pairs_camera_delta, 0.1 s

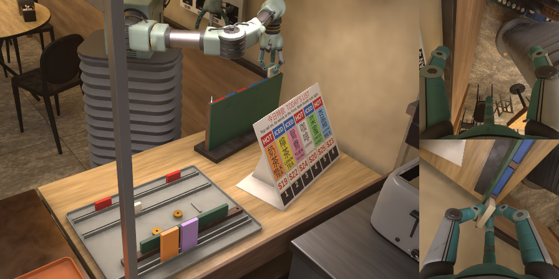R 243 -278 1790, 4 86 51, -70 -34 63, 12, tips 0 -17 146, 10 7 145, -11 7 145. L 10 -487 2026, -5 84 54, -10 53 -84, 142, tips 0 82 147, 71 -41 147, -71 -41 147. Base. Camera 974, 5 -84 -54

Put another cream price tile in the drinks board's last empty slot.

R: position x=+2 y=+11 z=+8 rotation rx=-1.0 ry=-0.9 rz=+2.3 grip=-12 thumb thumb_x=+0 thumb_y=+6 thumb_z=-2 index index_x=-1 index_y=-3 index_z=-1 middle middle_x=+2 middle_y=-3 middle_z=-2 | L: position x=+0 y=+0 z=+0 rotation rx=+0.1 ry=+0.0 rz=+0.1 | base forward=+0 left=+0 turn_left=+0.0
